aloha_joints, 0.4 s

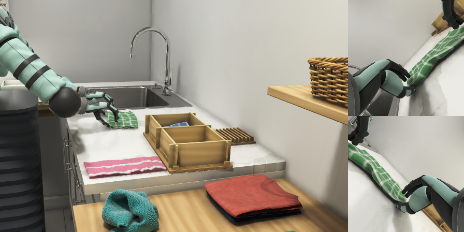R joints 43 30 -84 111 11 -114 137, 423 -61 22, 54 -4 -84, 84 -6 54, 24, tips 13 21 104, 18 58 105, 3 58 105. L joints 26 43 -65 116 -8 -78 108, 438 119 21, 53 -6 -84, -84 9 -54, 23, tips 13 -22 104, 18 -57 105, 3 -58 105. Torso joints 361. Base. Camera 167 -1450 443, 33 90 -27, 94 -34 3
[0.458, 0.742, -1.139, 2.033, -0.148, -1.355, 1.880, 0.28, 0.013, -0.022, 0.104, 0.018, -0.057, 0.105, 0.003, -0.058, 0.105, 0.756, 0.530, -1.473, 1.944, 0.199, -1.994, 2.393, 0.29, 0.013, 0.021, 0.104, 0.018, 0.058, 0.105, 0.003, 0.058, 0.105, 0.361, 0.000, 0.000, 0.000]

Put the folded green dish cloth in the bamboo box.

[0.466, 0.755, -1.106, 2.089, 0.005, -1.407, 1.816, 0.32, 0.013, -0.019, 0.105, 0.018, -0.058, 0.105, 0.003, -0.058, 0.105, 0.746, 0.541, -1.413, 2.004, 0.306, -2.009, 2.334, 0.31, 0.013, 0.020, 0.104, 0.018, 0.058, 0.105, 0.003, 0.057, 0.105, 0.361, 0.000, 0.000, 0.000]
